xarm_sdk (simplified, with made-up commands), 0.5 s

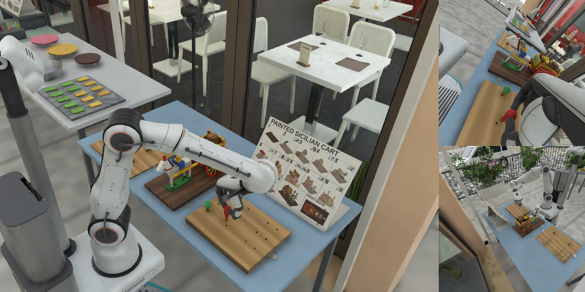R 419 -182 84, 0 0 -100, 26 96 -1, 8, tips 24 44 154, 25 85 156, 9 62 94, -14 58 84, -30 58 76. Base. Camera -287 -797 1048, 59 56 -59, 71 -71 3
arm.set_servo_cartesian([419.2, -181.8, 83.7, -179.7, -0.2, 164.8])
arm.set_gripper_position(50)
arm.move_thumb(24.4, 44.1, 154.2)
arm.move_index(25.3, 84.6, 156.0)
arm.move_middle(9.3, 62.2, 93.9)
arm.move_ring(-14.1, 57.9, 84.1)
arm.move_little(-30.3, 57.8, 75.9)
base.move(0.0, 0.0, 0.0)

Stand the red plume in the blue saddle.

arm.set_servo_cartesian([419.2, -181.0, 88.8, -179.8, -0.4, 164.7])
arm.set_gripper_position(0)
arm.move_thumb(24.9, 52.3, 150.9)
arm.move_index(26.7, 77.0, 152.8)
arm.move_middle(9.3, 64.5, 89.2)
arm.move_ring(-14.8, 60.4, 79.6)
arm.move_little(-30.5, 59.4, 71.9)
